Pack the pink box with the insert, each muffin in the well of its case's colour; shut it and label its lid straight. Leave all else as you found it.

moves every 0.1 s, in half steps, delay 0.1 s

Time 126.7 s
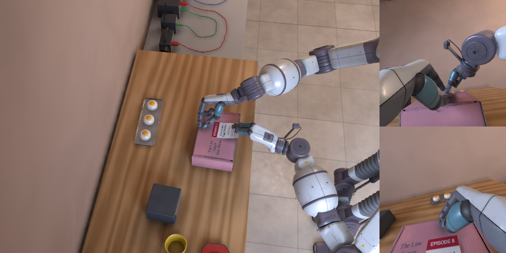C556 R510870500457570443415490552000t523550651i526567655m509555581e649865582 L547866491430552549564576510006t521462653i524425655m509446593e637870357

L498502500
hold
hold
hold
R498496500 Lt500496500i500504500
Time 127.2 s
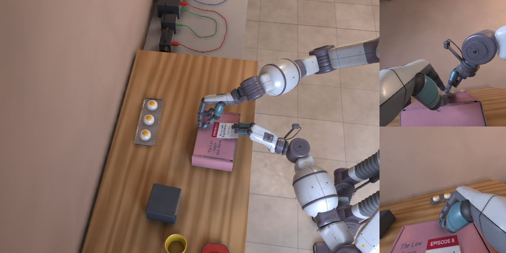C556 R510870500457570443415490552000t523550651i526567655m509555581e649865582 L546866491430552549564576510006t521462653i524425655m509446593e637870357

R498484502 Lt500494500i501505500
R496468504e488486509 L498500500i501506500
R498458506t499500500i500501500m500500501e485482511 L498498500t500495500i501506500
R498464504t499491501i499504501m500499512e486486509 L498492500t500495500i501506500
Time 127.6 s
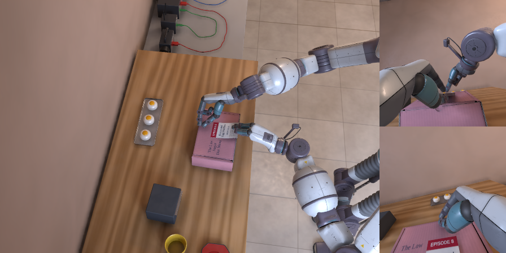C556 R510866501457570443415490552000t522551651i526567655m509555581e647863583 L546866491430552549564576510000t522456653i525430655m509446593e637870357

R500478502500502500500t499495501i499501501e492492504 L494486500t500495500i500504500
R500490500i500499501e496496502 L486476503t500495500
R500494500500500500500t500499501i500497500e498498500 L480472505t500499499i500503499
R500502500t500501500i500497499 L472480509t500497498i501506498m500500498e470488508
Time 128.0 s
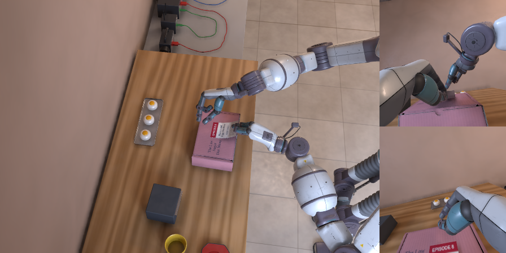C556 R510862501456570443416490553000t521545652i525569656m509554593e646862584 L544863491430552549564577510000t522452654i525434656m509446593e634869358

Ri500498499 L464486510498502500500t500495498i501508498m500501496e468488510
Rt501502500i500499500 L461492512e471490512
Ri500499500 L464500510m500500496
Rt501502501 L476506509m500500496
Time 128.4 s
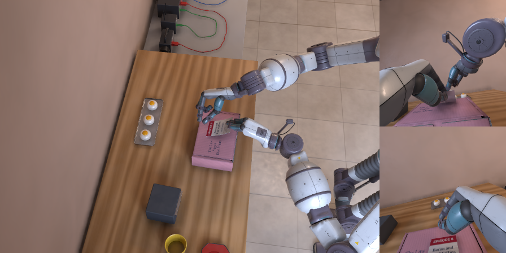C556 R510862501457570443415490552000t521546652i525567655m509554593e646863584 L538860493430552549564577509000t522452653i525436655m509447590e629868359

Rt500502501 L488514505498500500500m500500496
Rt500503500 L502524500m500500496
Rt500501500i500499500 L510526497m500500496
Rt500504499i500494499m500500499 L512524497
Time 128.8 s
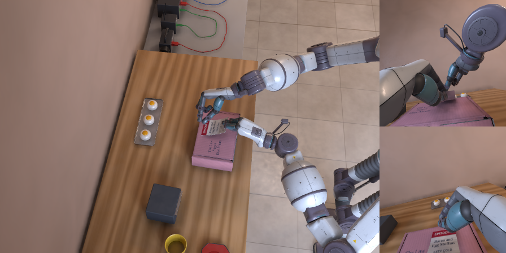C556 R510862501457570443415490552000t521548653i525566655m509554593e646862584 L535863494430553549564577508000t521452653i525436655m509447585e629868361

Rt501506498i501492498m500499496 L508516498m500499498
hold
Rt500503499i500496499m500500496
Ri500496499m500500496
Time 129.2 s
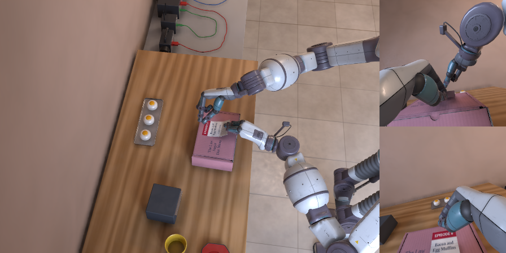C556 R510862501457570443415490552000t521549653i525565655m509553590e646862584 L537866494430553549564577508000t521452653i525436655m509446582e631869361

Rt500503499
Ri501497499m500501498 Li501505498m500499499
Rm500501499
Ri500499500
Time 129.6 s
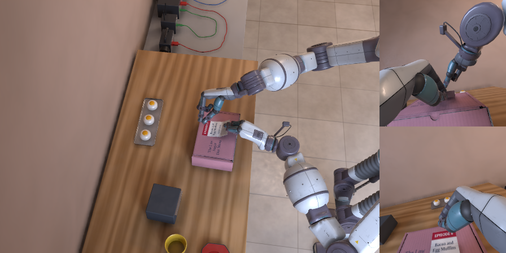C556 R510862501457570443415490552000t521547653i525563655m509554586e646862584 L537866494430553549564577508000t521452653i525436655m509445581e631869361

Rt500503499i500501500m500500502
Rm500500503
R500502500t501504499i501497499m500500502
R508506500m500500499 L500500502
